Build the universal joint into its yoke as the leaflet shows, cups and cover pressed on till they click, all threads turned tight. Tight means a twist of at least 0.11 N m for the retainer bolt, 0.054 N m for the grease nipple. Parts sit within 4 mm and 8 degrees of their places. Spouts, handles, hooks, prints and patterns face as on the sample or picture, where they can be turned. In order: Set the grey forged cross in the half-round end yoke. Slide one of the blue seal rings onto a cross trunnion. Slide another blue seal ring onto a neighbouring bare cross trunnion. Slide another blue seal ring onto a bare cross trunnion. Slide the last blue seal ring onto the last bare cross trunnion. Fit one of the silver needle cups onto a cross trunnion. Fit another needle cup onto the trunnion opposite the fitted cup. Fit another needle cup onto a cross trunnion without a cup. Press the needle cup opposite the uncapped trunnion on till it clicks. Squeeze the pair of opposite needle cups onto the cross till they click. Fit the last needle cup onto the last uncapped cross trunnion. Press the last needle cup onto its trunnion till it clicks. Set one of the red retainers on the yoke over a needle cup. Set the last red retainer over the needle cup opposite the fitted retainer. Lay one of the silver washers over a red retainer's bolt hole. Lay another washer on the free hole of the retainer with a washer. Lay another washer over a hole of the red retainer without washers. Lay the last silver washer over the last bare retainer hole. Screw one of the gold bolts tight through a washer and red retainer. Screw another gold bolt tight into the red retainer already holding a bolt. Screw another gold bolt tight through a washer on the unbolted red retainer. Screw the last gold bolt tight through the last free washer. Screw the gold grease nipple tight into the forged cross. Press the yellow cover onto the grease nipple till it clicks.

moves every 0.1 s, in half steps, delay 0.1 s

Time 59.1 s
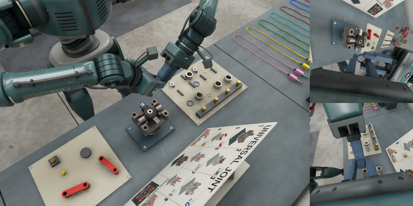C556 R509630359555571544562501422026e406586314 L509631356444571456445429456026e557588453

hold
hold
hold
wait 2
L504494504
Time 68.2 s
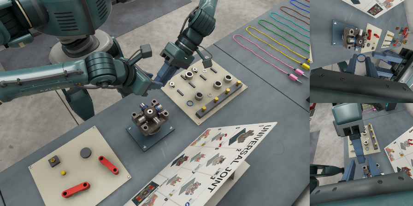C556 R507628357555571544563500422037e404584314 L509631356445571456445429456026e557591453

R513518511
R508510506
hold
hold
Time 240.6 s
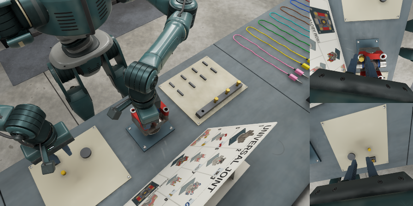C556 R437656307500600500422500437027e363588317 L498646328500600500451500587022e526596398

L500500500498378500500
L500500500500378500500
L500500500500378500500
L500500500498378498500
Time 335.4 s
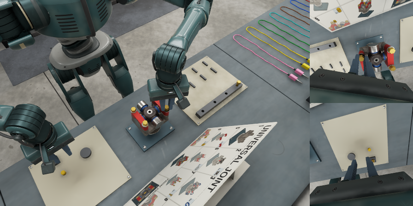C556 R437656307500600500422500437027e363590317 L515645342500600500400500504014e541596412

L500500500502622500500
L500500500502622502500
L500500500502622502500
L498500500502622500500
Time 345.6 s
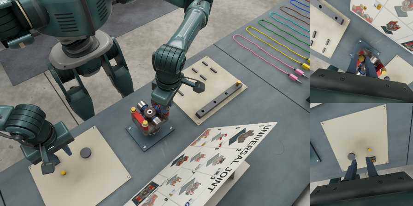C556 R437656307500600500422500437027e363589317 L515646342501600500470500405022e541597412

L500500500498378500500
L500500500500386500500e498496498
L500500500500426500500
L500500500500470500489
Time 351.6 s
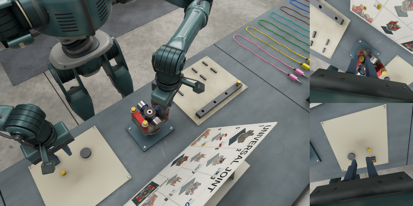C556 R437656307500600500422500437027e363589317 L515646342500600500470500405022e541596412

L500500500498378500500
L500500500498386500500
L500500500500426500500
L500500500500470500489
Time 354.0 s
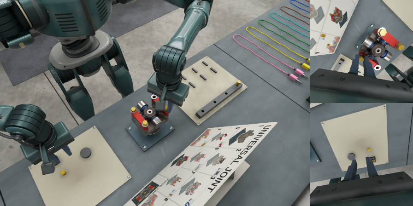C556 R437656306500600500422500437027e363589317 L515646342500600499424500565014e541597412

L502500502504614500500
L502500500504614500500
L502500500502614500500
L502500500502616500500
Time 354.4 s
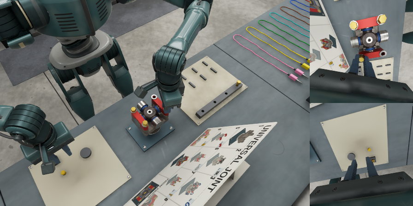C556 R436656307500600500422500437027e363589317 L515646342500600500495500600014e540597412

L502500500502616500500
L502500500502614500500
L502500500502614500500
L502500500502608500500
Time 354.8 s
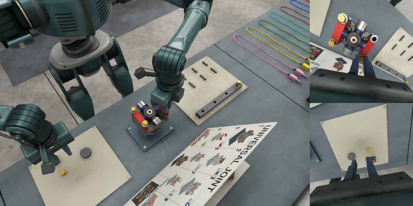C556 R436656307500600500422500437027e363589317 L515646342500600500570500572014e541597412

L502500500502580500500
L500500500502548500500
L500500500502532500500
L500500500500526500500
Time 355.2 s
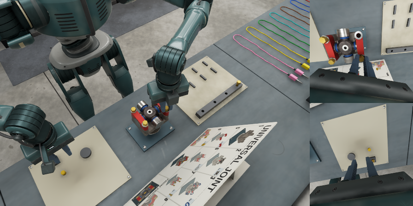C556 R437656307500600500422500437027e363589317 L515646342500600500596500528014e540597412

L500500500500516500500
hold
hold
L500500500500516500500
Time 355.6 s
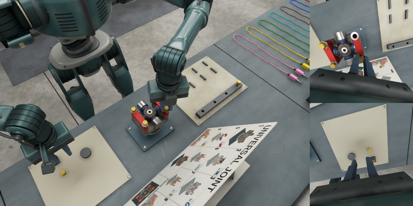C556 R437656307500600500422500437027e363589317 L515646342500600500598500519014e541597412

L500500500500530500500
L500500500500524500500
hold
hold
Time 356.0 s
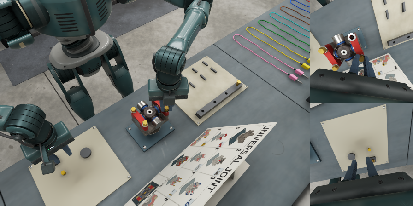C556 R437656307500600500422500437027e363589317 L515646342500600500600500504014e541597412

L500500500500500500510
L500500500500500498508
hold
hold
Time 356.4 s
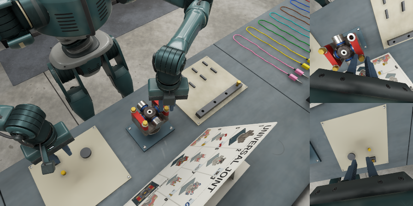C556 R437656307500600500422500437027e363589317 L515646342501600500600499504022e540596412

L500500500500492500500
L500500500500454500500
L500500500500412500500
L500500500498388500500
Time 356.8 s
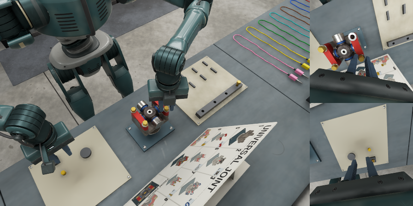C556 R437656307500600500422500437027e363589317 L515646342501600501597499525022e540596412

L500500500498382500500
L500500502498382500500
L500500500498382500500
L500500500498382500500
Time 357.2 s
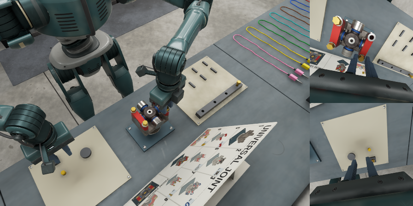C556 R437656307500600500422500437027e363589317 L515646342500600501555499583022e540597412

L500500500498382500500
L500500500498384500500
L500500500498390498500
L500500500498428498500
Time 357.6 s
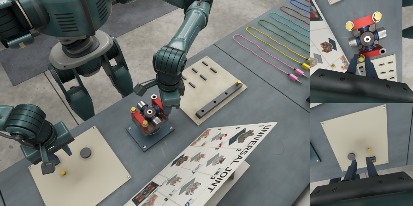C556 R437656307500600500422500437027e363589317 L515646342500600500466500594022e541597412

L500500500500472500489
L500500500
hold
hold
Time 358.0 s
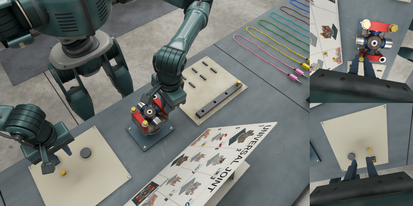C556 R437656307500600500422500437027e363589317 L515646342500600500446500584014e541597412

hold
L500500500500500500497
L500500500500500500497
L500500500500500500497
L498500500500500500497
L498500500500500500497
L498500500500500500497
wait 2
L500500500500514500497
L498500500500526500497
L498500500500532500497
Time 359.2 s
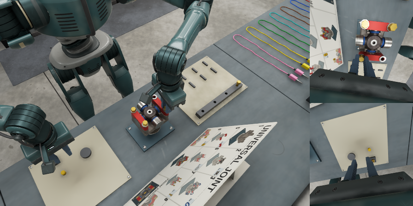C556 R437656307500600500422500437027e363589317 L515646342500600500454500589014e541597412

L498500500500532500500
L498500500500532500500
L498500500502534500500
L498500500502534500500
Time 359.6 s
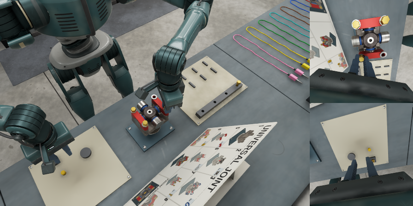C556 R437656307500600500422500437027e363589317 L515646342500600500475500597014e540597412

L498500500500532500500
L498500500500532502500
L498500502500532502500
L498500502502532502500
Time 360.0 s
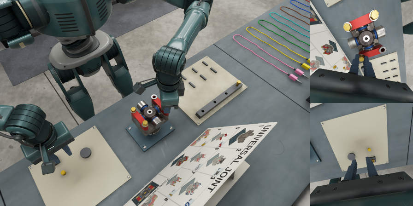C556 R437656307500600500422500437027e363589317 L515646342500600500498500600014e541597412

L498500502502532500500
L498500502502532500500
L498500502500534500500
L498500502502534500500
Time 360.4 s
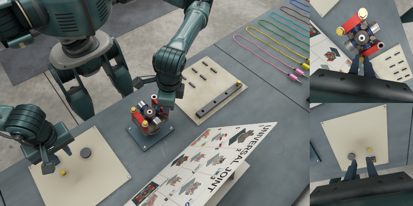C556 R437656307500600500422500437027e363589317 L515646342500600500521500598014e541597412

L498500502502532500500
L498500502502532500500
L498500502502532502500
L500500502502532502500
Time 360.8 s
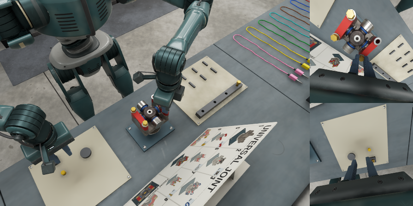C556 R437656307500600500422500437027e363589317 L515646342500600500543500590014e540597412

L500500502502532500500
L500500502500532500500
L500500502500532500500
L500500502502532500500
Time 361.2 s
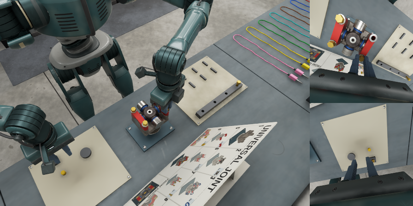C556 R437656306500600500422500437027e363589317 L515646342500600500563500578014e541597412

L500500502502532500500
L500500502502532500500
L500500502502532500500
L500500502502532500500
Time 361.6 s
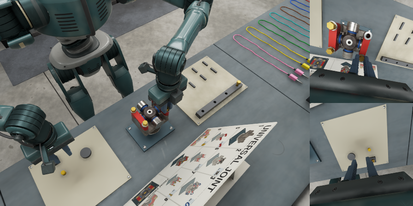C556 R437656307500600500422500437027e363589317 L515646342500600500579500561014e541597412

L500500502502534500500
L500500502502534500500
L500500502502530500500
L500500502500518500500
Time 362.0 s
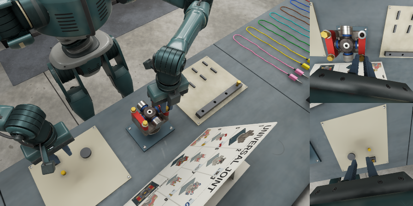C556 R437656307500600500422500437027e363589317 L515646342500600500591500541014e540597412

hold
hold
L500500502502500500510
L500500502502492500508
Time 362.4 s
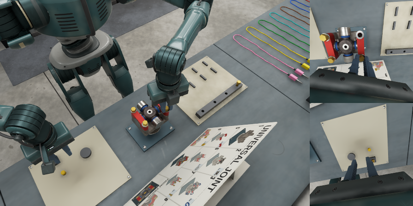C556 R437656307500600500422500437027e363589317 L515646342500600500592500538019e541597412

L500500500500452500500
L500500498498410500500
L500500500498388498500
L502500500498384498500
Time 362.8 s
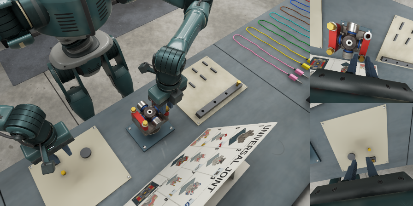C556 R437656307500600500422500437027e363589317 L515646342500600500561500579022e540597412

L500500500498382500500e500494500
L500500500498382500500
L500500500498382500500
L500500500498382500500
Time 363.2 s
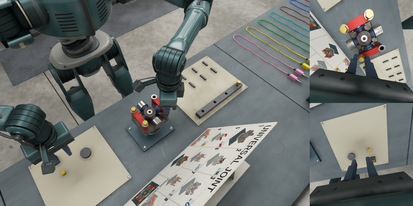C556 R437656307500600500422500437027e363589317 L515646342500600500482500598022e540596412

L500500500498382500500
L500500500498390500500
L500500500498430500500
L500500500500472500489
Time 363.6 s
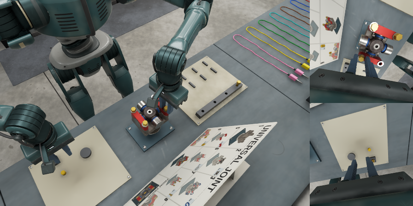C556 R437656307500600500422500437027e363589317 L515646342500600500422500562022e541597412

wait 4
L500500500500500500497
L500500500500500500497
L500500500500500500497
L500500500500500500497
L500500500500500500497
L500500500500500500497
L500500500500500500497
L500500500500500500497
L500500500500500500497
L500500500500502500497
L500500500500514500497
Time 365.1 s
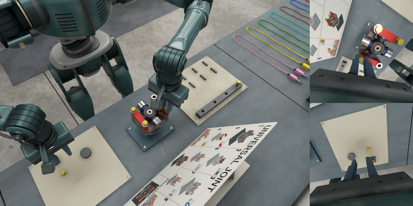C556 R437656307500600500422500437027e363589317 L515646342500600500420500561014e541597412

L500500500500526500500
L500500500500532500500
L500500500500532500500
L500500500500532500500
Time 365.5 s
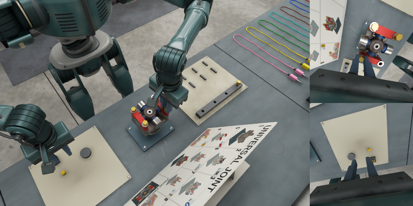C556 R437656307500600500422500437027e363589317 L515646342500600500433500574014e541597412

L500500500500532500500
L500500500502532500500
L500500500502532500500
L500500500500532500500
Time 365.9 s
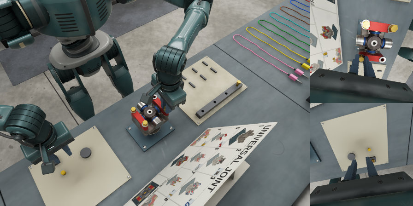C556 R437656307500600500422500437027e363589317 L515646342500600500451500587014e541597412

L500500500500532500500
L500500500500532500500
L500500500500532500500
L500500500500532500500
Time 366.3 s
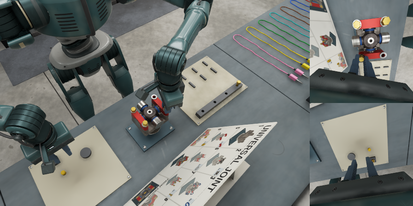C556 R437656307500600500422500437027e363589317 L515646342500600500473500596014e541597412

L500500500500532500500
L500500500502532500500
L500500500502532500500
L500500500500496500500
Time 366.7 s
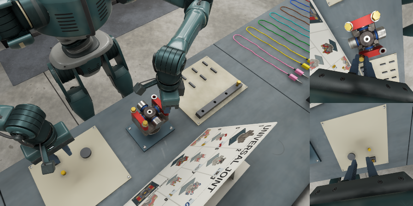C556 R437656307500600500422500437027e363589317 L515646342500600500495500600014e540597412

L500500500498484500506
hold
hold
hold
L500500500500512500500
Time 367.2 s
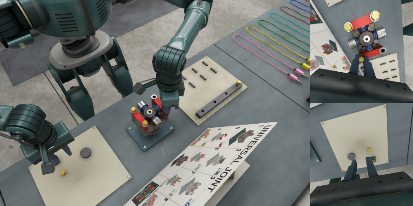C556 R437656307500600500422500437027e363589317 L515646342500600500491500600014e541597412

L500500498502524500500
L500500498502532500500
L500500500498494500500
hold
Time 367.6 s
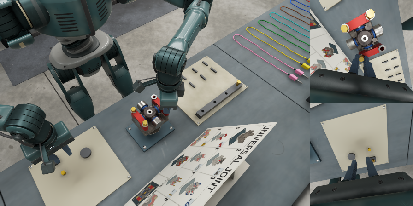C556 R437656307500600500422500437027e363589317 L515646342500600500505500600015e541597412

hold
hold
hold
L500500500502512500500
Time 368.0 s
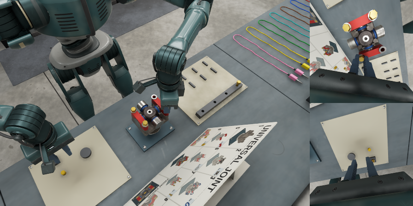C556 R437656307500600500422500437027e363589317 L515646342500600499495501600014e541597412

L500500498502526498500
L500500498502534498500
L500500500500494500500
hold
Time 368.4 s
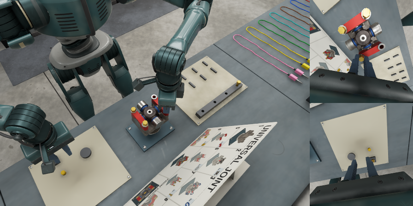C556 R437656307500600500422500437027e363589317 L515646342501600500505500600015e540596412

hold
hold
hold
L500500500500510500500
L500500500500518500500
